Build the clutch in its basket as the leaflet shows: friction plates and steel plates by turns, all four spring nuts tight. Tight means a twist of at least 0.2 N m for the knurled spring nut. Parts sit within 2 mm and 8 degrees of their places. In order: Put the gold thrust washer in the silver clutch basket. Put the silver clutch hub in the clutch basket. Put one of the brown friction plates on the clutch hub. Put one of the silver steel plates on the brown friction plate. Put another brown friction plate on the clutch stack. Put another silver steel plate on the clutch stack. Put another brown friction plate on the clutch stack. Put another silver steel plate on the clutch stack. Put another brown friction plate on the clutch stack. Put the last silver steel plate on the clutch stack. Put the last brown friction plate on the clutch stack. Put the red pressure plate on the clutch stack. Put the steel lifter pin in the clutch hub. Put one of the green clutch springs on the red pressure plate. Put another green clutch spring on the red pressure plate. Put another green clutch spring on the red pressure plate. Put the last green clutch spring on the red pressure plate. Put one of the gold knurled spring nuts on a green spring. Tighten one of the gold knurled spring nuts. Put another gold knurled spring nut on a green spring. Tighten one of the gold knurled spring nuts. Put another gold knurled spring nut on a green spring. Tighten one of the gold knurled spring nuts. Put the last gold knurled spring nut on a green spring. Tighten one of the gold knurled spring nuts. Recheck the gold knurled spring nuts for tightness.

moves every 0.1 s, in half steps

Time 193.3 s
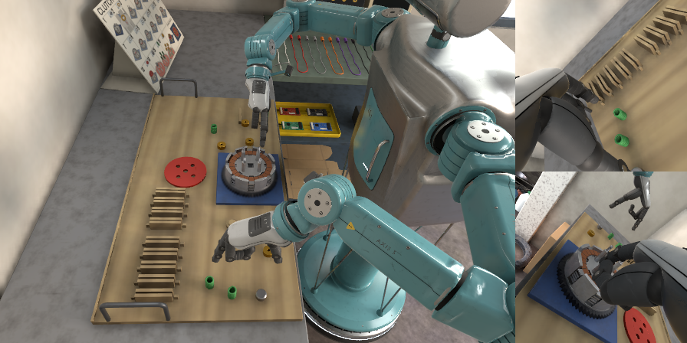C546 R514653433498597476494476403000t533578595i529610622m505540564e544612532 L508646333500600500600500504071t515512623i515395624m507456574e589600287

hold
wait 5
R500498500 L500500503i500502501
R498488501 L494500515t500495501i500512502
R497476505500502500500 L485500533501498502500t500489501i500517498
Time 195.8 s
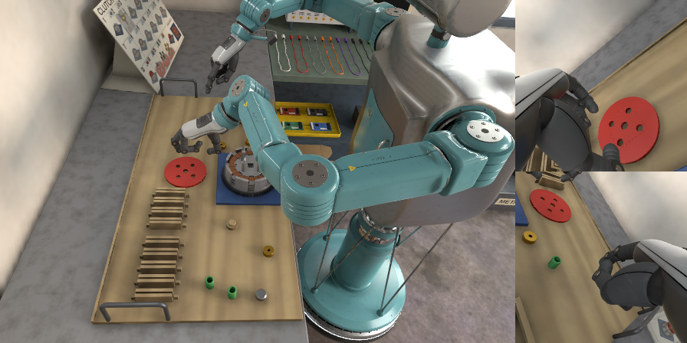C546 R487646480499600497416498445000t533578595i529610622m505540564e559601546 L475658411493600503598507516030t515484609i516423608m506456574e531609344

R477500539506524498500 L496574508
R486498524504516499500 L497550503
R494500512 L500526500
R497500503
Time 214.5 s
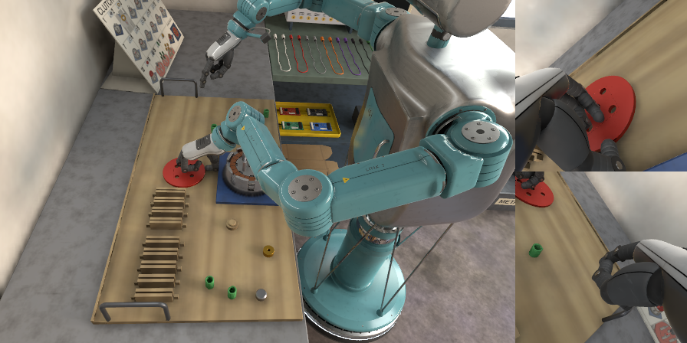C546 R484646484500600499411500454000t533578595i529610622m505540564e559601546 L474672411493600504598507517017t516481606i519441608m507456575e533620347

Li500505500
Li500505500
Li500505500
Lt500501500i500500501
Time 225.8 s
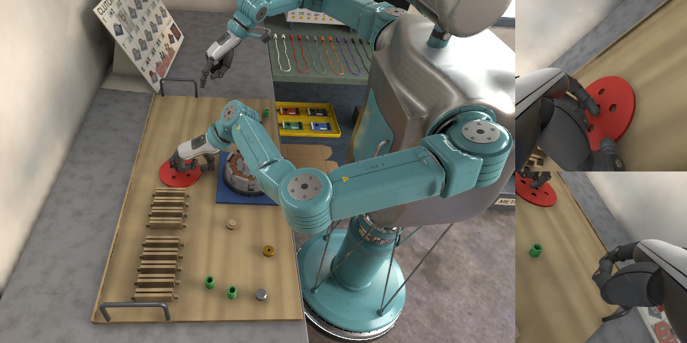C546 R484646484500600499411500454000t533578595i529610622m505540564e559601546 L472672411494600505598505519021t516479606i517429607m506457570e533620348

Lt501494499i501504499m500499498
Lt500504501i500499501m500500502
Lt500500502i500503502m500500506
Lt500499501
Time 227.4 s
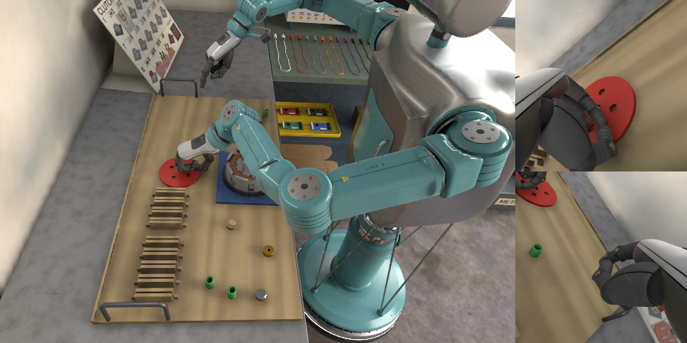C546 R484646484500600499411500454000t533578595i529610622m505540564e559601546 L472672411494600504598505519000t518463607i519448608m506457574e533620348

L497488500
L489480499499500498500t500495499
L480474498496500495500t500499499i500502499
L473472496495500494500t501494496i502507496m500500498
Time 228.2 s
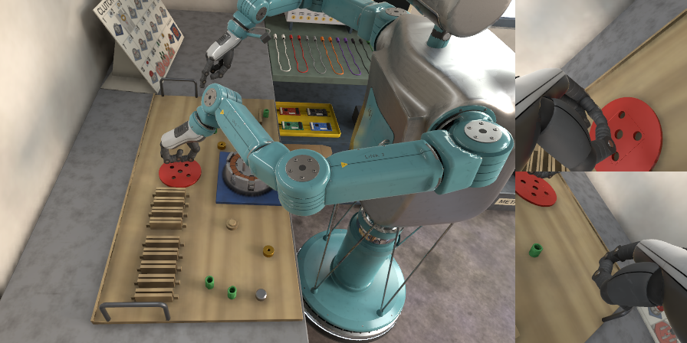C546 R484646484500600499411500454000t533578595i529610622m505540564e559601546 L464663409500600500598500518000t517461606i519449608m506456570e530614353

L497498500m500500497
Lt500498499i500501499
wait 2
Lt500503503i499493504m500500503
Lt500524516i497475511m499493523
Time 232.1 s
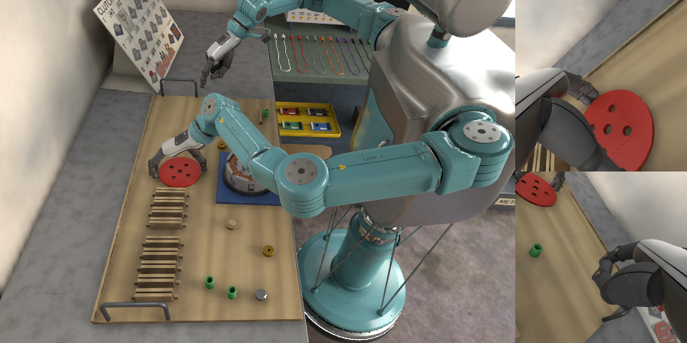C546 R484646484500600499411500454000t533578595i529610622m505540564e559601546 L464670409500600500598500519096t515515621i521389620m504389622e531617354

Lt500504499i500498500m500498500
Lt500504499m500498500
Lm500498500
hold
L500500500m500499500
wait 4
L500502500
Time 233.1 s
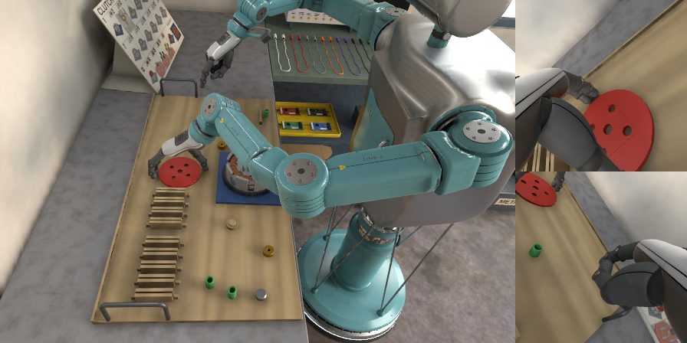C546 R484646484500600499411500454000t533578595i529610622m505540564e559601546 L464670409500600500598500519096t515519620i521387621m504386622e531617354

L500504500500500503500
hold
Lt500496502i500505502m500504502
Lt500494503i500506503m500506503
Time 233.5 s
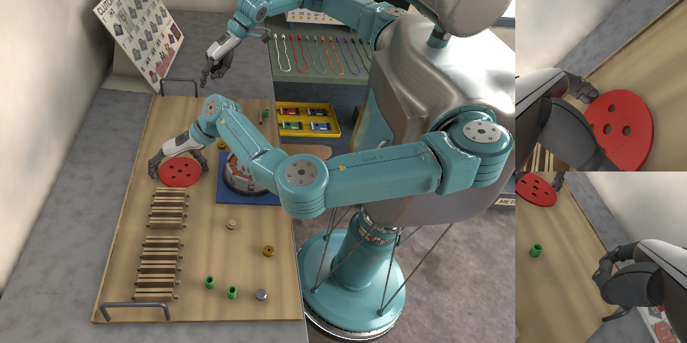C546 R484646484500600499411500454000t533578595i529610622m505540564e559601546 L464670409498600500598502519096t515519620i521388621m504387622e531618354

L500504500
Lt500495502i500504502m500507502
Lt500494502i500504502m500507502
Lt500494502m500507502
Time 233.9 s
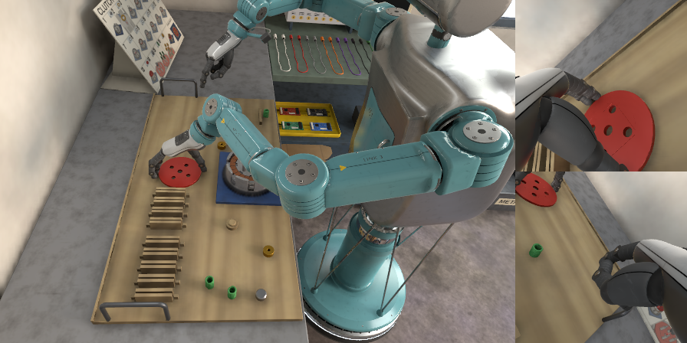C546 R485646484500600499411500454000t533578595i529610622m505540564e559601546 L463670409498600500598502519096t515515622i521393624m504389623e531618354

Lt500499500i500499499
Lm500506501
L503506500m500506501
L503506500t500499500
Lt500498501i500503501m501500500
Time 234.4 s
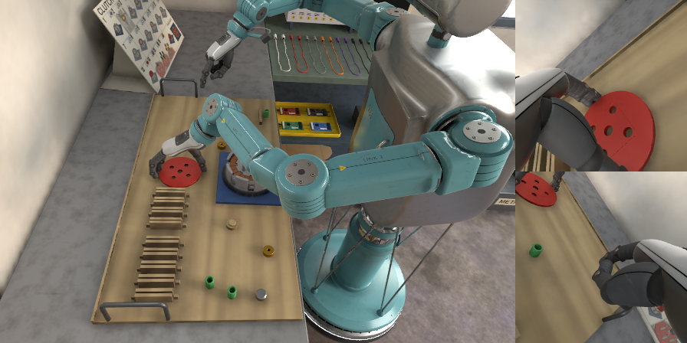C546 R485646484500600499411500454000t533578595i529610622m505540564e559601546 L463670409498600500598502519096t515515621i521395624m504392624e531618354

Lt500489503i500509503m500503501
Lt500479504i500514503m500506501
Lt501474504i500516503m500508501
Li499517504m500508501
L500506500t501472505i499525503m500512502
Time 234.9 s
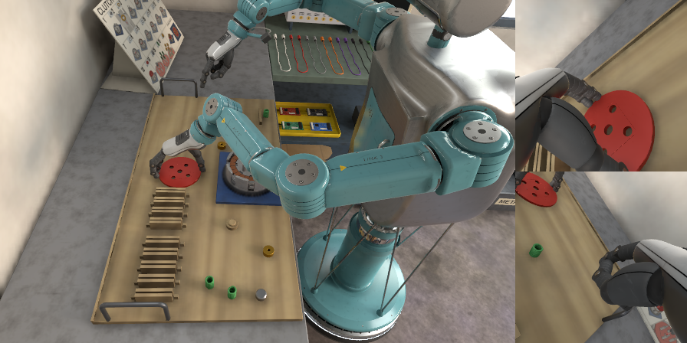C546 R485646484500600499411500454000t533578595i529610622m505540564e559601546 L464670409498600500598502519096t515511623i522394624m504394624e531618354

Lt501473505
hold
hold
L503510500t502477505i499517503m500506501
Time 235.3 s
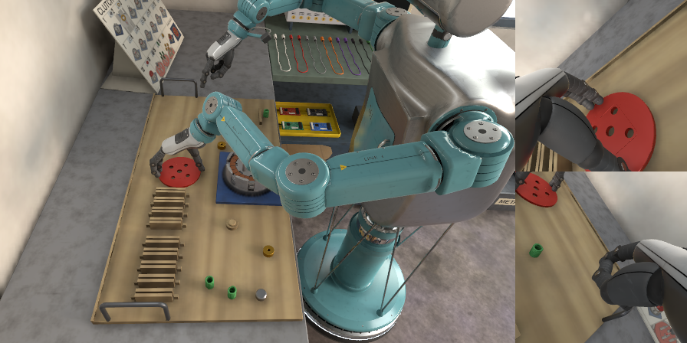C546 R485645484500600499411500454000t533578595i529610622m505540564e559600546 L463668410497600500598503519092t514509624i521403626m504399625e531617354

Lt501487503i499508501m500502500
L497504500500500500500t501492502i500505501m500501500
L500508500499500498500t500498501i500501500
L502514499500500497500t500501500i500499500m500499500
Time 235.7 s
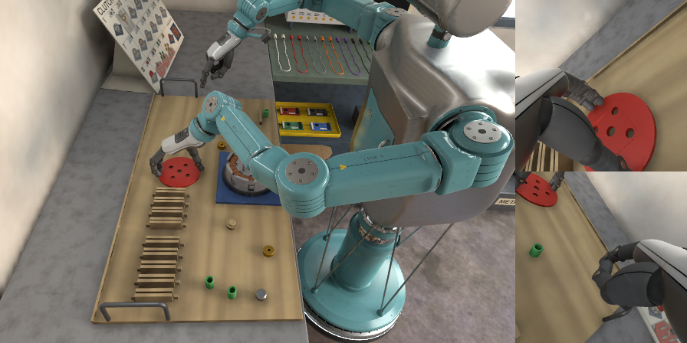C546 R485646484500600499411500454000t533578595i529610622m505540564e559601546 L463668410498600500598502519092t514509624i521403626m504400625e531617354

Li500498500m500498500
Lt500502499i500497500m500497500
L502514499i500497500m500497501
Lt501506497i500491497m500492499
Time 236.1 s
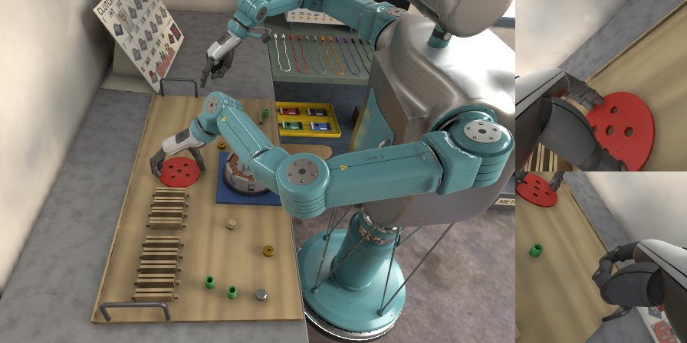C546 R485646484500600499411500454000t533578595i529610622m505540564e559601546 L464668410497600500598503519096t514511623i521401626m503398625e531617354

Lt501513494i500485493m501485495
Lt501508496i500482491m501484494
Li501482490m501491496
Li501485490m500500499
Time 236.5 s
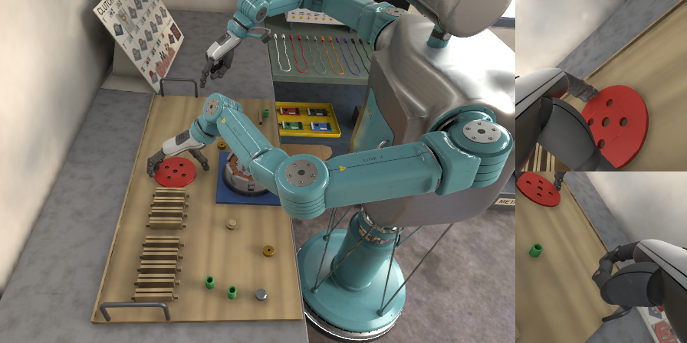C546 R484646484500600499411500454000t533578595i529610622m505540564e559601546 L464670409498600500598502519096t515520619i521385620m504382620e531618354

Li501489491m500503501
Li500500498m500504502
Li500508504
L500500500i500509506m500505502
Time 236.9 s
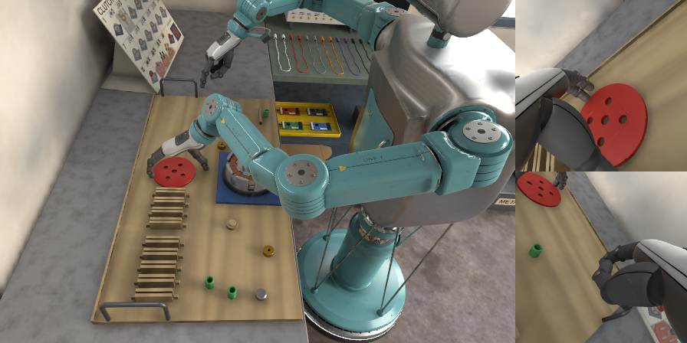C546 R484646484500600499411500454000t533578595i529610622m505540564e559601546 L464670409498600500598502519096t515520619i521380615m504383620e531618354

Li500506504
L500500500m499505501
hold
hold
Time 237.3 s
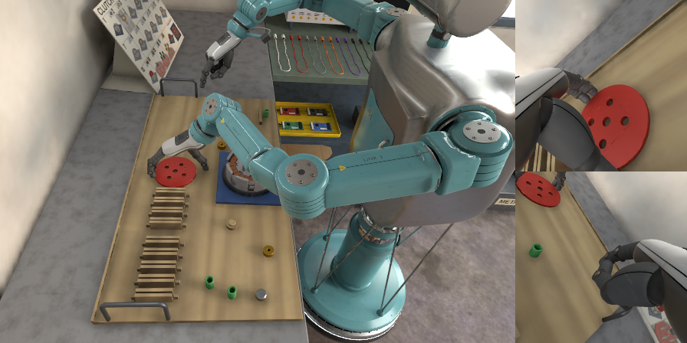C546 R484646484500600499411500454000t533578595i529610622m505540564e559601546 L464670409498600500598502519096t515520619i521385619m504386621e531618354

L500500500m500503501
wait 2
L500500500m500501500
L498498501m501501500
L496498501
L494500499m501500500
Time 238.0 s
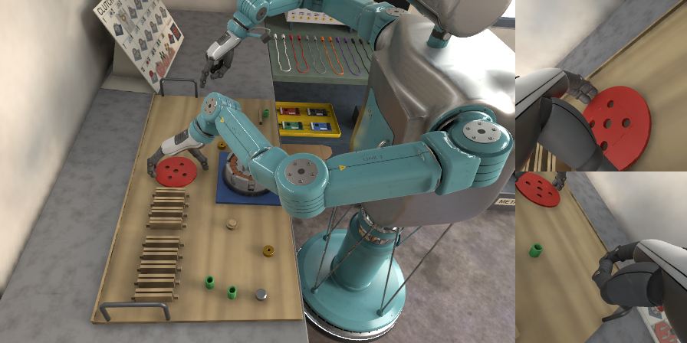C546 R484646484500600499411500454000t533578595i529610622m505540564e559601546 L463669410499600500598501519096t515520619i521386619m504387621e531617354

L494502499499500498500m500499500
L496504498m500498500
L499504498
hold
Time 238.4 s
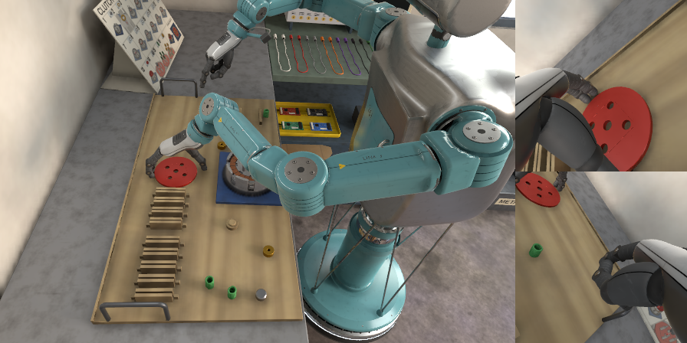C546 R484646484500600499411500454000t533578595i529610622m505540564e559601546 L463670409500600499598501519096t515520619i521386619m504386621e531617355

hold
hold
L496500501
L491500502501500502500
L491502502
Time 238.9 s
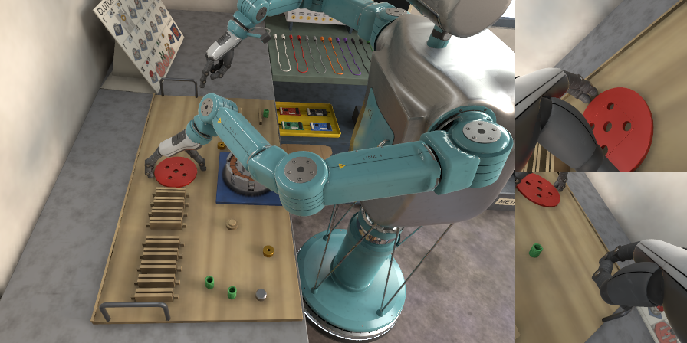C546 R484646484500600499411500454000t533578595i529610622m505540564e559601546 L462670409499600500598501519096t515520619i521386619m504386621e531618356

hold
L498502501
hold
Lt500495503i500505503m500505503
hold
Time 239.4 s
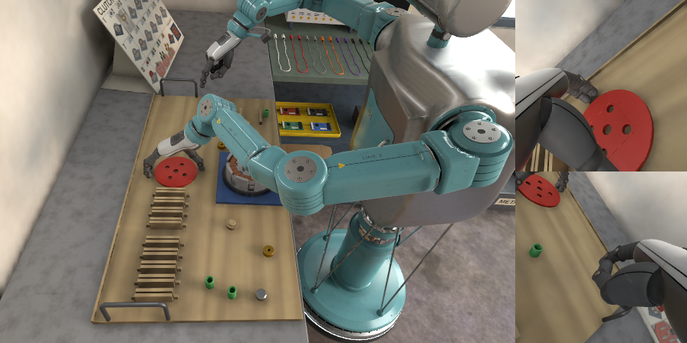C546 R484646484500600499411500454000t533578595i529610622m505540564e559601546 L461670410499600500598501519096t515519619i521387620m504386621e531618356

Lt500495503i500506503m500506503
Lt500495503i500506503m500507503
Lt500494502m500507502
Lt500493503i500504502m500507502
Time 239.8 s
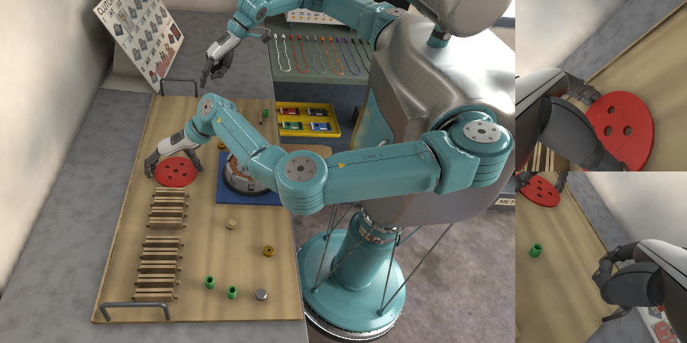C546 R484646484500600499411500454000t533578595i529610622m505540564e559601546 L461670410498600500598502519096t515515622i521393624m504389624e531618356

Lt500498501i500499500m500507501
Lt500499500
Lm500506501
Lm500504501
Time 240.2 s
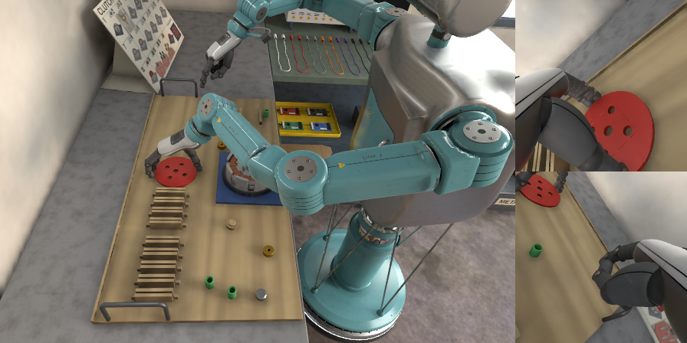C546 R484646484500600499411500454000t533578595i529610622m505540564e559601546 L461670410498600500598502519096t515514622i521393624m504392624e531617356

Lt500499500
Lm500504501
Lt500497501i500503501m500501500
Lt500493502i500505502m500502500
Lt500489503i500507502m500503501
hold
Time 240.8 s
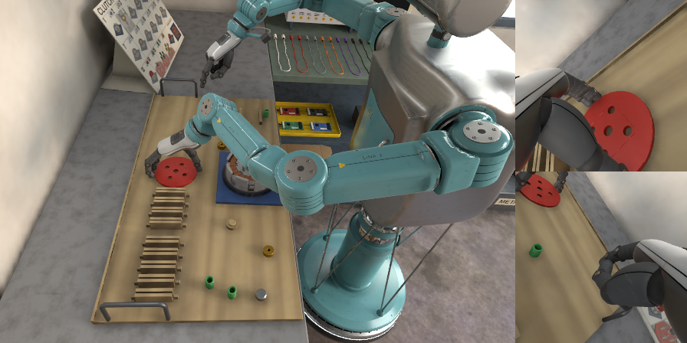C546 R485646484500600499411500454000t533578595i529610622m505540564e559601546 L461670410498600500598502519096t515513622i521395624m504392624e531618356

Lt500486504i499510503m500508502
hold
hold
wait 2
L502504499
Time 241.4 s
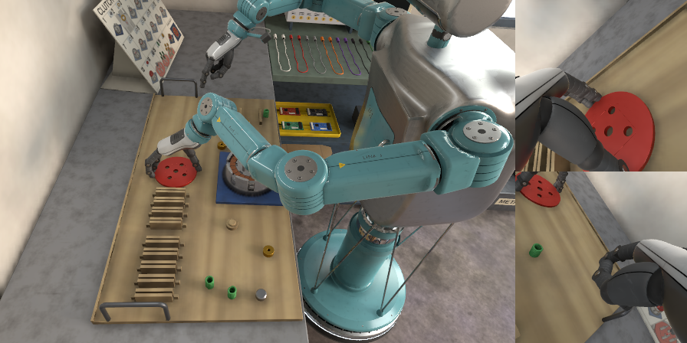C546 R485646484500600499411500454000t533578595i529610622m505540564e559601546 L461669410498600500598502519096t515512623i521395625m504394625e531617356

L502502499
L502496499
L502490499t501490503i500507502m500504501
L500488500
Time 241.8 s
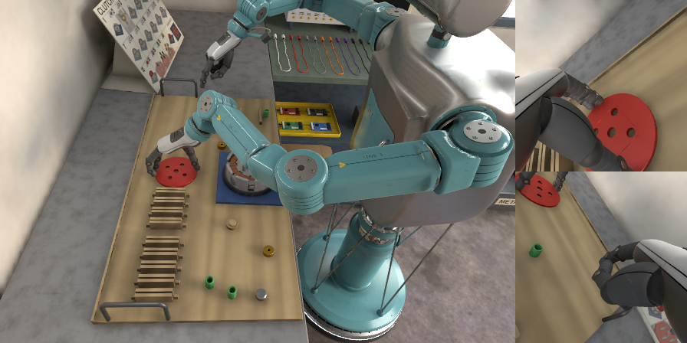C546 R485646484500600499411500454000t533578595i529610622m505540564e559601546 L461668410499600500598501519090t515506625i521403627m504398626e531617356

L500496500t500494501i500503500
L500498500t500496501i500501500m500501500
L500498500t500496501
Lt500496501i500499499m500502500
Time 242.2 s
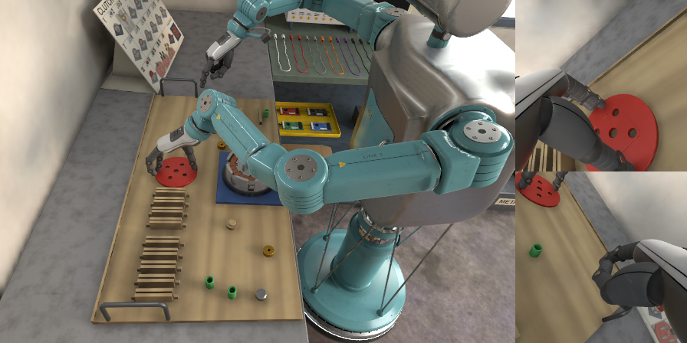C546 R484646484500600499411500454000t533578595i529610622m505540564e559601546 L461667409499600500598501519081t515500626i521409628m504399626e531616356

hold
Lt500506498i500489497m500501499
Lt500505498i501491497m500503499
Li501492497m500504499
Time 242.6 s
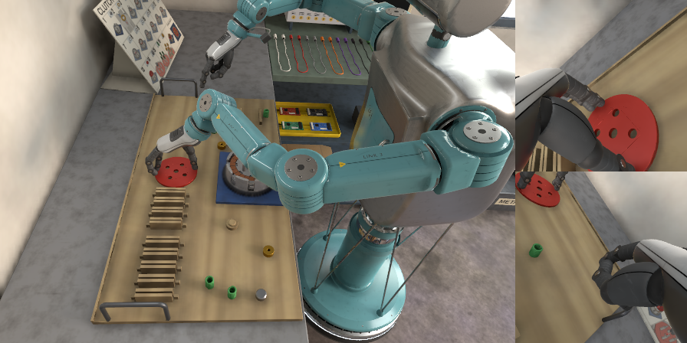C546 R484646484500600499411500454000t533578595i529610622m505540564e559601546 L461667410499600500598501519084t515503625i521405627m504402625e531616356

Lt500499499m500505500
Lt500497499m500506500
Lt500496500m500506500
Lt500495500i500491497m500505500
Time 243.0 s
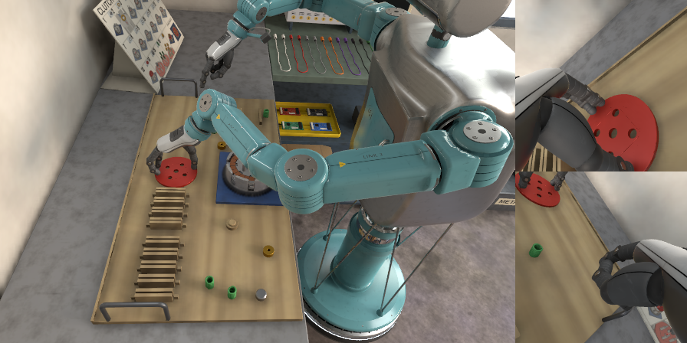C546 R484646484500600499411500454000t533578595i529610622m505540564e559601546 L461667410499600500598501519078t515500624i521405627m504409625e531616356

Lt500494500m500505500
Lm500505500
Lt500495500m500505500
Lt500495500m500505500
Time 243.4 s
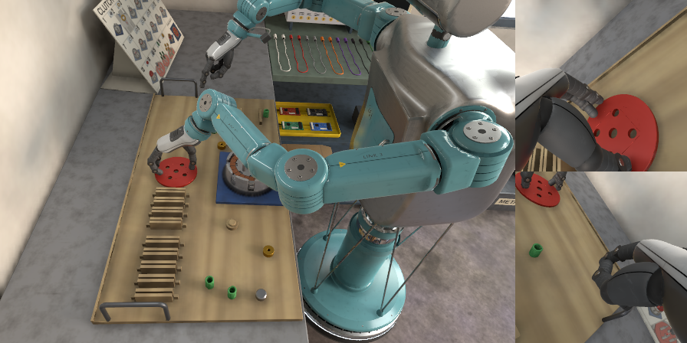C546 R484646484500600499411500454000t533578595i529610622m505540564e559601546 L461667410499600500598501519071t515493624i521401626m504415625e531616356

Lt500495500m500505500
Lt500496500m500505500
Lt500496500m500505500
Lt500496500m500505500
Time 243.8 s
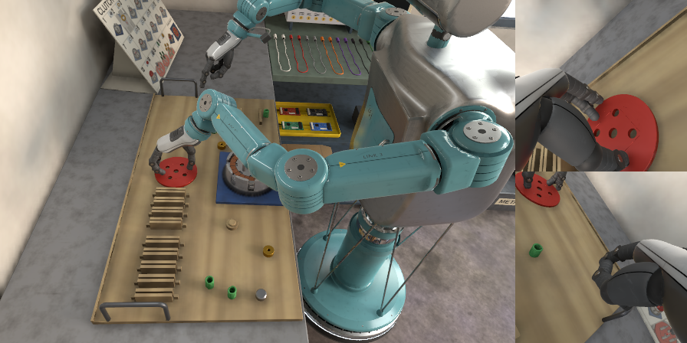C546 R484646484500600499411500454000t533578595i529610622m505540564e559601546 L461667410499600500598501519062t515488624i521401626m504421625e531616356

Lm500505500
Lt500497500m500505500
Lt500497500m500505500
Lt500497500m500504500
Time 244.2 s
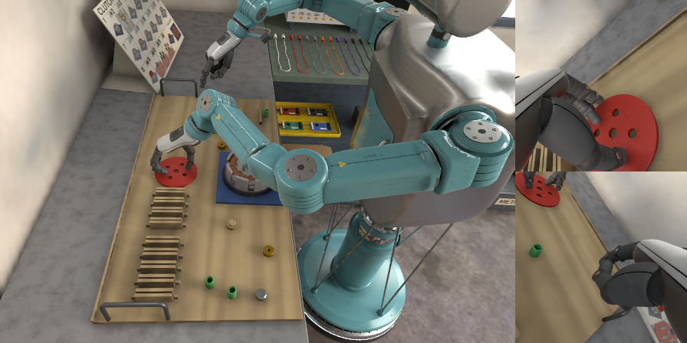C546 R484646484500600499411500454000t533578595i529610622m505540564e559601546 L461667410499600500598501519056t515485624i521401626m504427625e531616356

Lt500497500m500504500
Lt500497500m500504500
Lt500497500m500504500
Lt500497500m500504500
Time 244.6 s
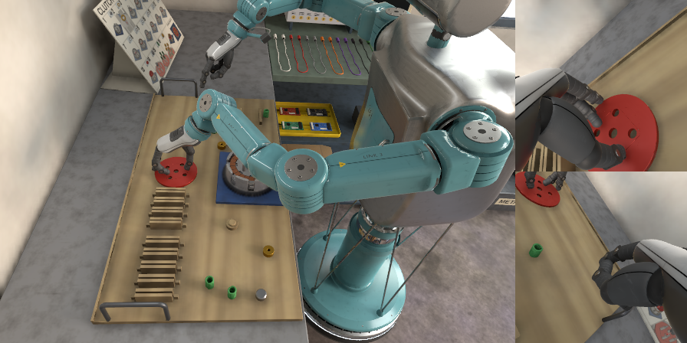C546 R484646484500600499411500454000t533578595i529610622m505540564e559601546 L461667410499600500598501519051t515482624i521401626m504432625e531616356

Lt500497500m500504500
Lt500497500m500504500
L501496502t500497500m500504500
L503494500t500497500m500504500
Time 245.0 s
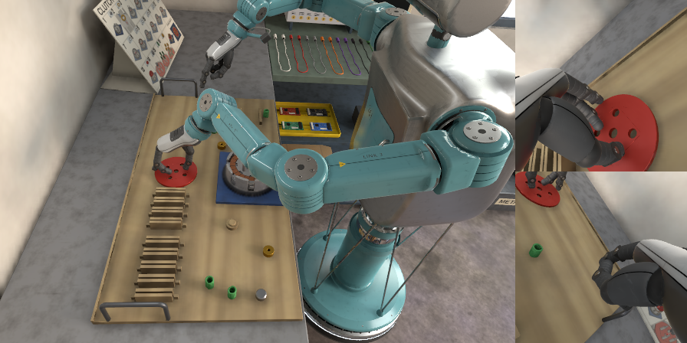C546 R484646484500600499411500454000t533578595i529610622m505540564e559601546 L461667410499600500598501519044t515478624i521400626m505437625e531616356

L500496500501500502500t500497500m500504500
Lt500497500m500505500
Lt500497500m500505500
L500500500t500497500m500505500
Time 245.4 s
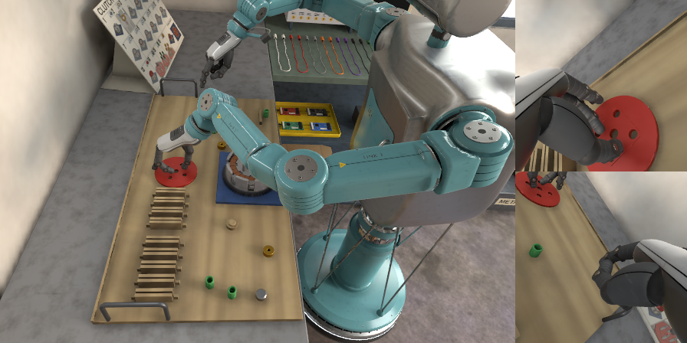C546 R484646484500600499411500454000t533578595i529610622m505540564e559601546 L461666410498600500598502519039t516475624i521400626m505442625e531616355

Lt500497500m500505500
Lt499497500m500505500
hold
Lt499503501i499495499m500505497
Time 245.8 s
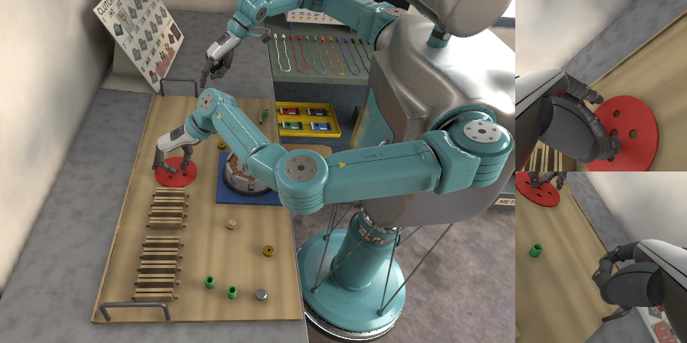C546 R484646484500600499411500454000t533578595i529610622m505540564e559601546 L461666410498600500598502519032t515472624i521400626m505448625e531616355

Lt500517502i497495498m501512483
Lt500530501i495495498m501513464
Lt501533498m502504457
Lt500524497m501498471
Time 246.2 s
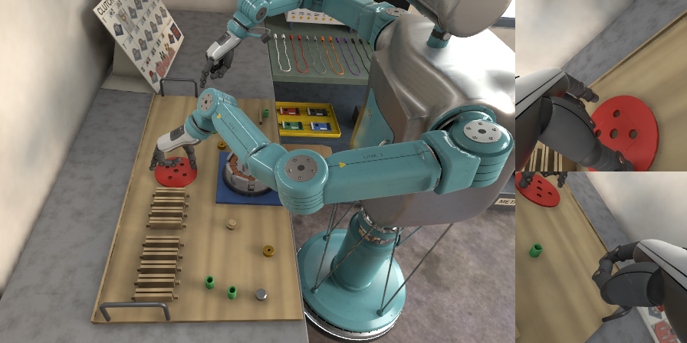C546 R484646484500600499411500454000t533578595i529610622m505540564e559601546 L461666410498600500598502519061t515503625i516394624m506460583e531616355

Lt500513497i499500500m500496488
Lm500498497
Lm500498497
Lt500496501i499503501
Lt500490501i499509502
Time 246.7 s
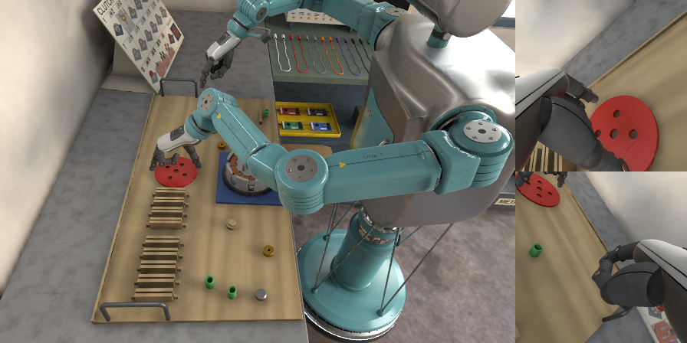C546 R484646484500600499411500454000t533578595i529610622m505540564e559601546 L461666410498600500598502519070t515511623i515395624m506457575e531616355

Lt500489501i500511502
Lt500489499i500511500
Lt500490494i500511494
Lt500489487i500510489
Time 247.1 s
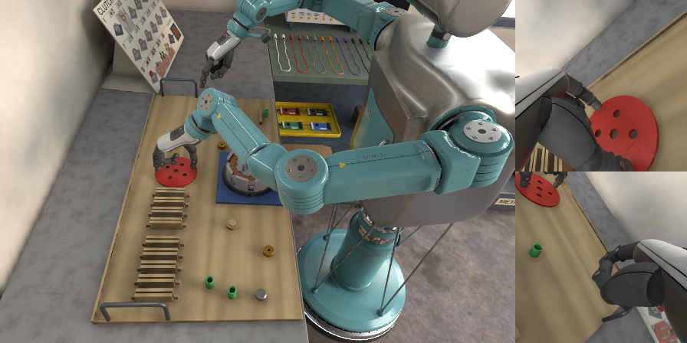C546 R484646484500600499411500454000t533578595i529610622m505540564e559601546 L461666410498600500598502519047t515496623i515411624m506457574e531616355

Lt501489485i501511484
Lt500494497i500503498m500500499
Lt500500499i500500498m499500500
Lt500499495i500499500m499500500
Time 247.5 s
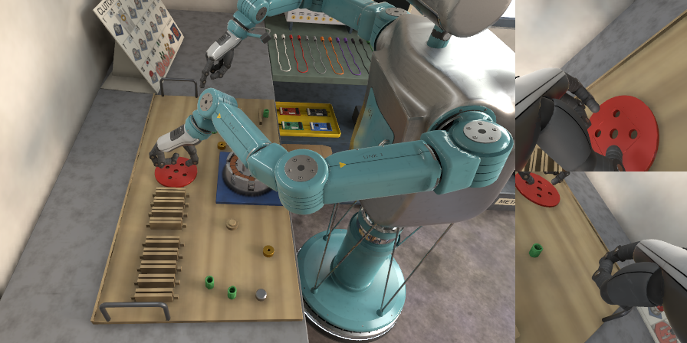C546 R484646484500600499411500454000t533578595i529610622m505540564e559601546 L461666410498600500598502519033t515485613i515419615m506456574e531616355

Lt500496493i500501501m500500499
Lt500493495i500504502m501500497
Lt500501501i500501498m501500500
Lt500500501i500503495m500500501
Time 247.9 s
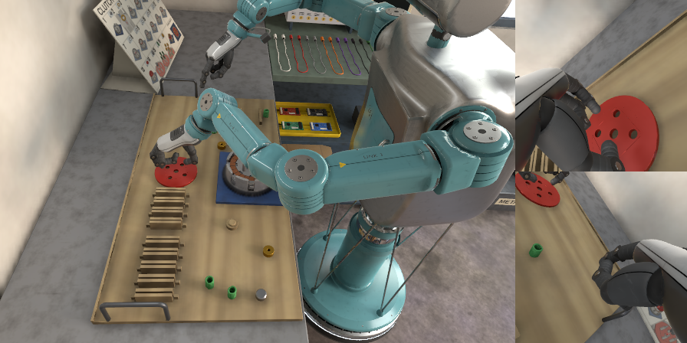C546 R484646484500600499411500454000t533578595i529610622m505540564e559601546 L461666410498600500598502519027t516481607i515422615m506457572e531616355

Lt500504500i500498496m500500502
Lt500501499i500498501
Lt500498499i500501501m500500499
Lt501495499i501505500m500500497
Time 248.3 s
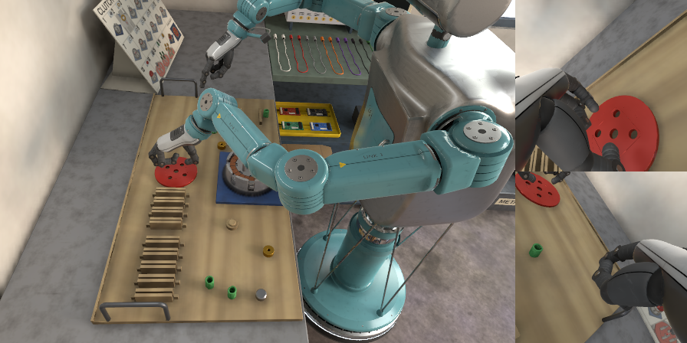C546 R484646484500600499411500454000t533578595i529610622m505540564e559601546 L461666410498600500598502519030t516484608i515420612m506457574e531616355

hold
L503502500t500503500i500499496m500500502
L510504502501496502500
L517510505501490504500m500500502
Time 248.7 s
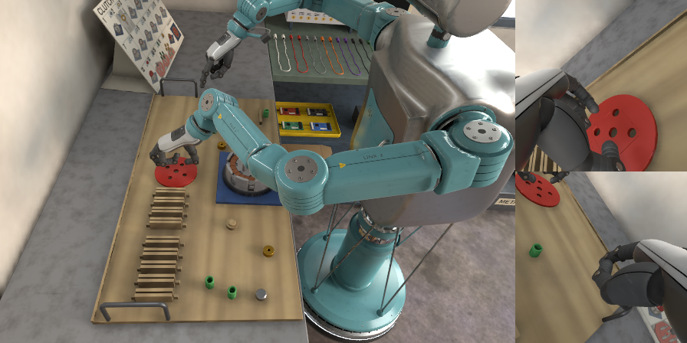C546 R484646484500600499411500454000t533578595i529610622m505540564e559601546 L462667410498600501598502520028t516483607i516423609m506457574e531617355

L529516507503484507500
L533520509503482507500
L525524506504486505500
L517522505503492503500
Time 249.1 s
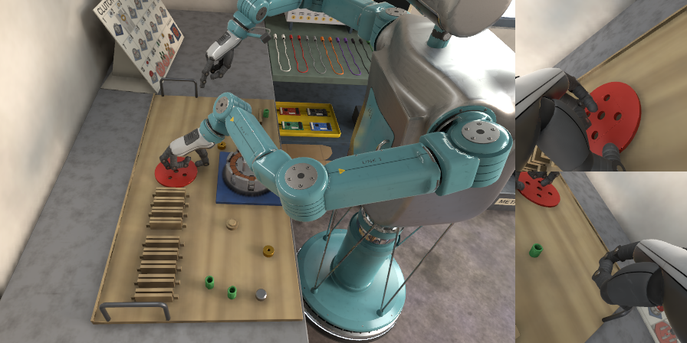C546 R484646484500600499411500454000t533578595i529610622m505540564e559601546 L467670411493600502595506530031t516485607i516422608m506457574e532621354

L507518502
L503510500
L500504500
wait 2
Lt500501501
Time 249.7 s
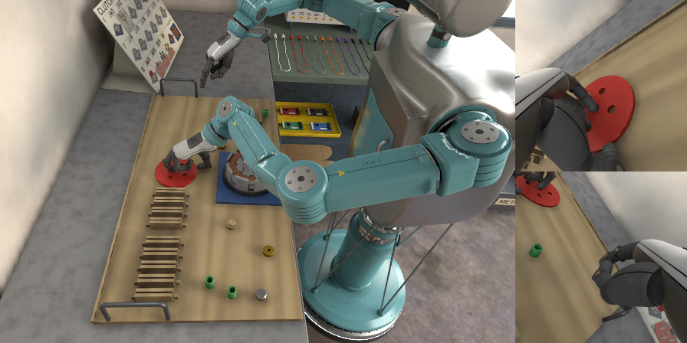C546 R484646484500600499411500454000t533578595i529610622m505540564e559601546 L468673412492600503594506533030t516485607i516422608m506457574e533622355

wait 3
Lt500498500i500503500
Lt501496499i501505499
hold
L499504498i500500499
Li500502500
Lt500496499i500504499m500500497
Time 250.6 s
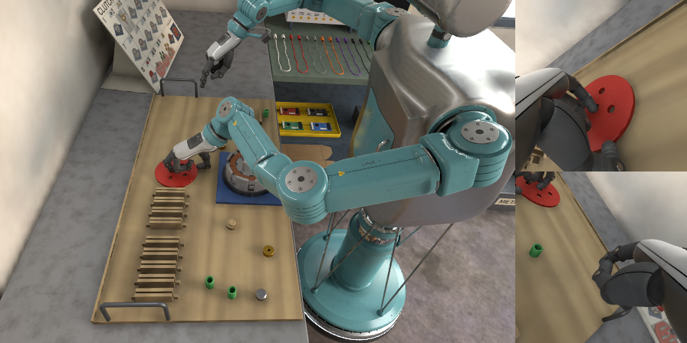C546 R485646484500600499411500454000t533578595i529610622m505540564e559601546 L468673412492600503594507532027t516482606i516424607m506457574e533622355

hold
Lm500500497
Lm500500497
Lm500500497
hold
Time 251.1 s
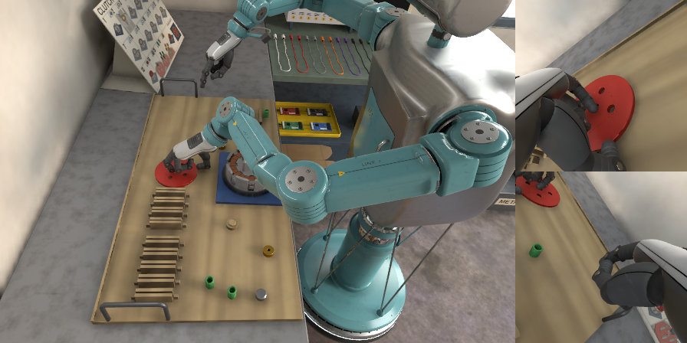C546 R485646484500600499411500454000t533578595i529610622m505540564e559601546 L468673412492600503594507532027t516482606i516424607m506456569e533622354

Lm500500497
hold
Lm500500497
Lm500499499
hold
Lm500500501
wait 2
L500502500m500500501
